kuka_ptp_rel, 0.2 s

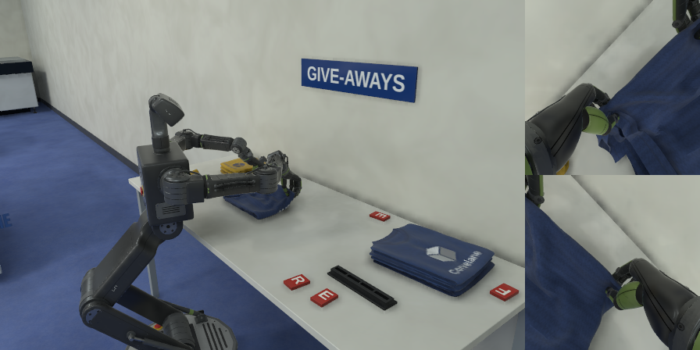R joints 87 3 -91 68 64 -62 45, 581 100 64, -5 -1 -100, 90 44 -5, 0, tips 20 47 120, 23 63 126, 5 60 125, -13 56 122, -28 56 110. L joints 82 67 -86 109 60 -65 54, 512 316 64, -5 -2 -100, -99 -9 5, 1, tips 18 -45 121, 20 -63 126, 5 -59 126, -13 -54 122, -28 -55 109. Torso joints 337. Base. Camera -125 -1614 828, 30 89 -34, 94 -33 -3

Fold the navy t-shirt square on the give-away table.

R: PTP_REL {A1 1.44, A2 1.75, A3 0.66, A4 4.15, A5 -0.99, A6 -1.49, A7 2.24}
L: PTP_REL {A1 1.08, A2 1.38, A3 1.01, A4 2.87, A5 -0.23, A6 -1.64, A7 0.80}
L: GRIP(0.0)
